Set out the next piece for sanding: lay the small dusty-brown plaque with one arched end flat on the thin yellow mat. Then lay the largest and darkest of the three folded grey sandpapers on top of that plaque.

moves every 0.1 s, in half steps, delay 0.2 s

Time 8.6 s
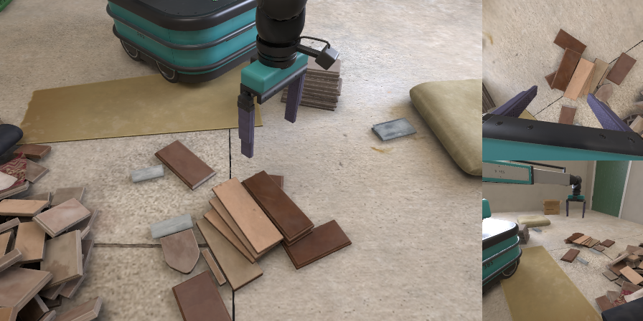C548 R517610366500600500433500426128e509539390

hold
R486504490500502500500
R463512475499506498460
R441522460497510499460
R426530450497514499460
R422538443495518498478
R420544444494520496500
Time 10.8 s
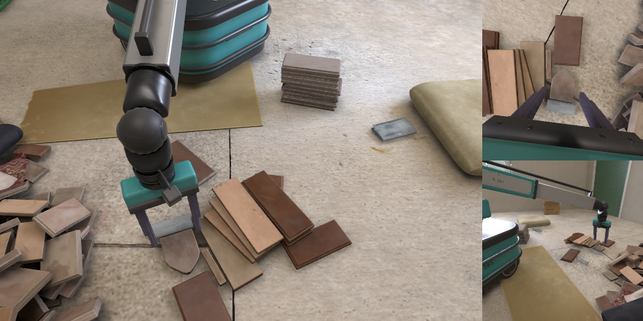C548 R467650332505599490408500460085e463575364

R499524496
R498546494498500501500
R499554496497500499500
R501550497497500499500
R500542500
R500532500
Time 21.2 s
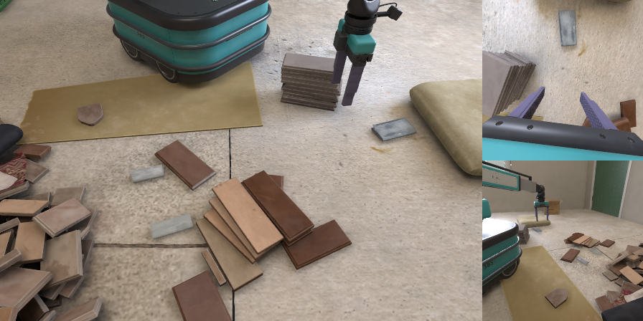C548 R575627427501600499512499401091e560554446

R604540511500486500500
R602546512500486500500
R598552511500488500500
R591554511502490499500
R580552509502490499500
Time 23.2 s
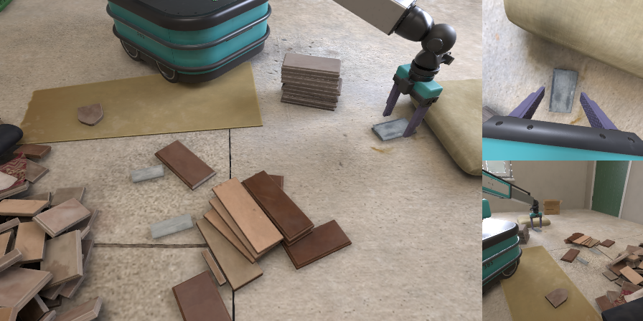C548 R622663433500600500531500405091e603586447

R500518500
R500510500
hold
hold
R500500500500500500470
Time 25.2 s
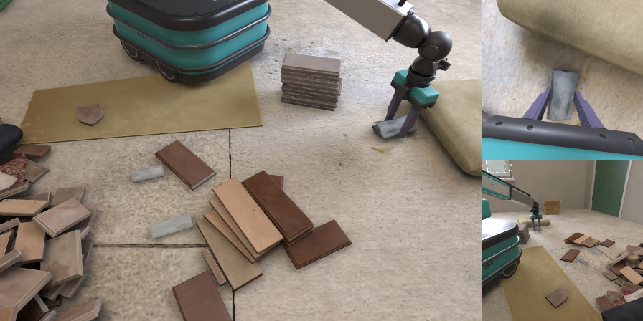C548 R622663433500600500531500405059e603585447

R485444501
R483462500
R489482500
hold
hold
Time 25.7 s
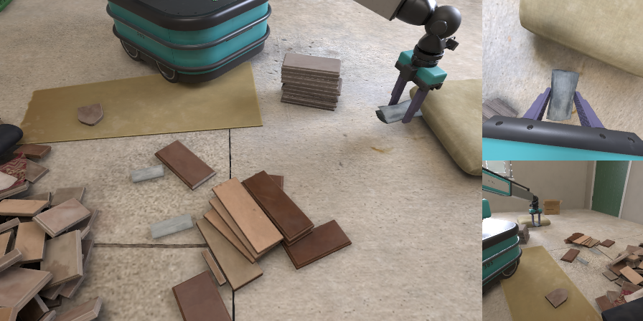C548 R619650433500600500531500405059e600574448

R471484498500502500500
R441466496500506500500
R419452493500510500500
R408450493500512500500
R399448492500514500500
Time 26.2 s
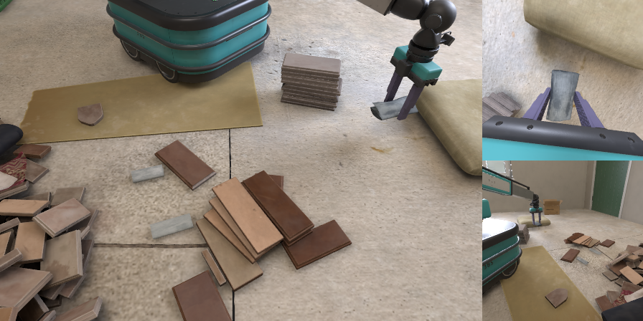C548 R611645433500600500528500404059e590568448

R397450493501514502500
R397452491501514502500
R396456489501516502500
R394462490500518500500
R392470490500518500500
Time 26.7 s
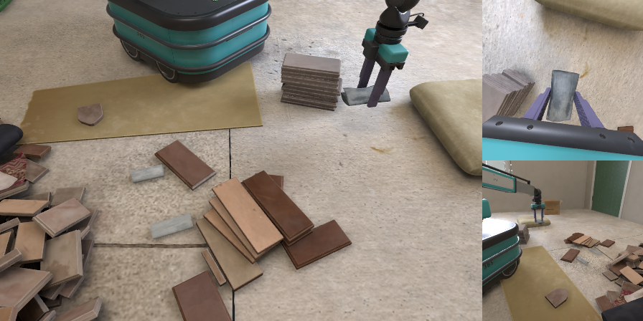C548 R585632430500600500516500401059e564557448

R390482491501518502500
R388492490501518502500
R385498489499520503500
R386500491499520503500
R388500490501522502500
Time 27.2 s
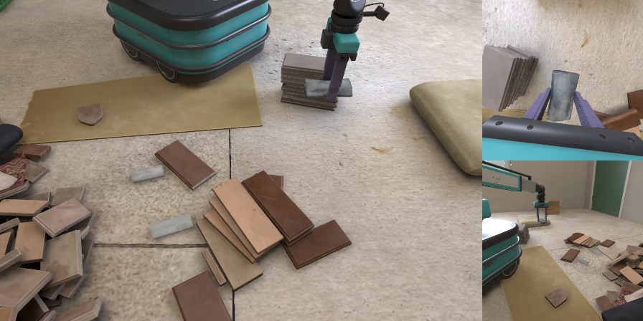C548 R555626428501600500499500400059e537552447

R388500490501522502500
R386500491501522502500
R386500491501522502500
R386500491500522500500
R388500490498522501500
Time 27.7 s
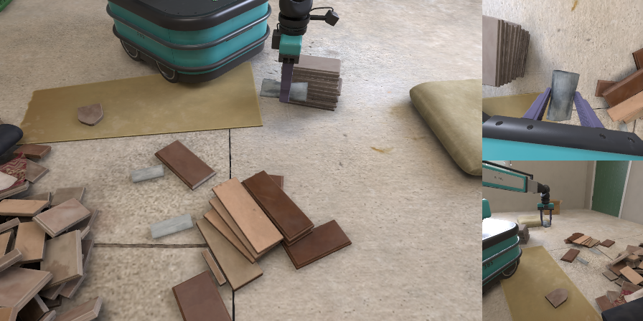C548 R525626425500600500479500402059e511552447

R388498490499524503500
R385498489501524502500
R385500489501524502500
R386500491499522503500
R387500492499522503500
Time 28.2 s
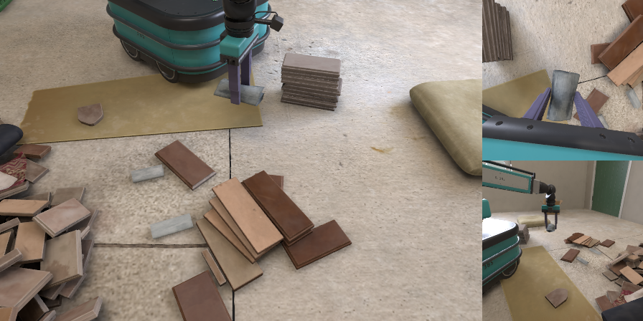C548 R495626422501600500459501409059e485552446

R387498492501524502500
R387498494501524502500
R386500497501522502500
R386500501499522503500
R387500505499522503500
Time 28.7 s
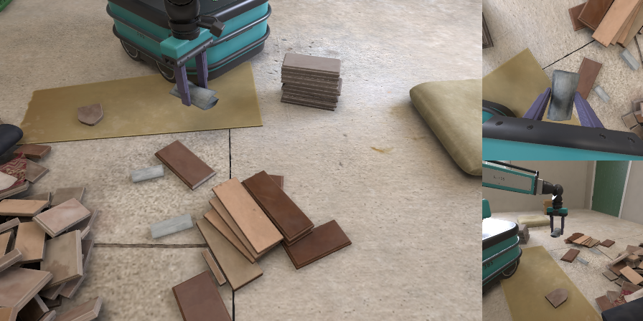C548 R465626421501600500440500420059e461552445

R386498510501522502500
R388500513501520502500
R388500520501520502500
R390500525501520502500
R392506531501520502500
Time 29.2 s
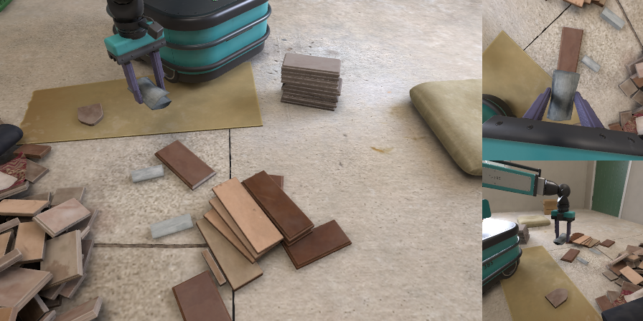C548 R435626423501600500426500433059e437552448

R394516537499518503500
R398530542499516503500
R403538544501516502500
R408546546501516502500
R413552549501516502500
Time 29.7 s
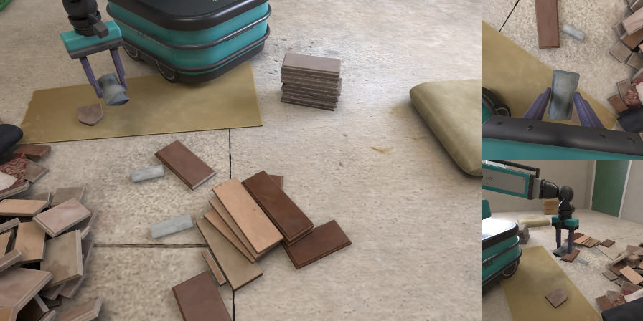C548 R407630433500600499415500447059e414556456

R418560549501514502500
R421564546501512502500
R432568540501510502500
R444570533501508502500
R462566524
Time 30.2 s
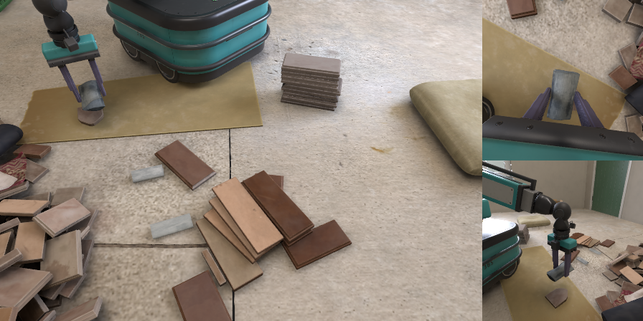C548 R385646445500600500409500458059e396569465

R478556515
R489540506
R494528502
R498514501
hold
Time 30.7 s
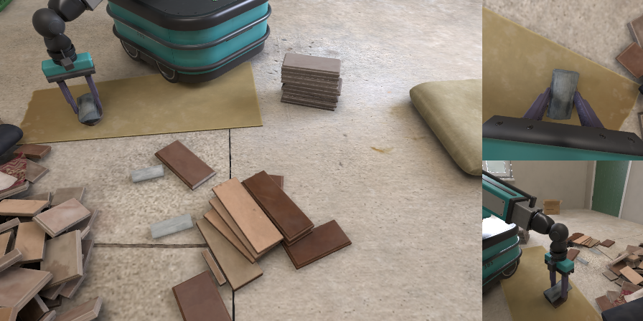C548 R377660449500600500408500460059e391581468

R500500500
hold
hold
R500502500
R500504500500500500531
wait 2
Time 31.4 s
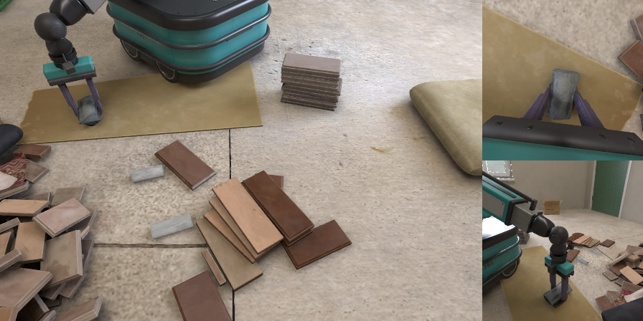C548 R377662450500600500408500460059e391582468

hold
hold
hold
hold
hold
R500496500500500500538
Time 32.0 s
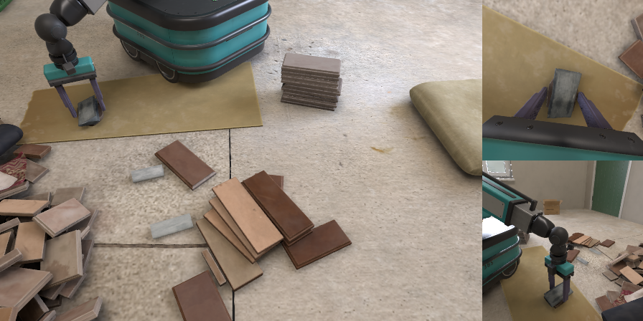C548 R377662450500600500408500460090e391582468

R500476500
R500452500
R502432499
R500422500
R501426502
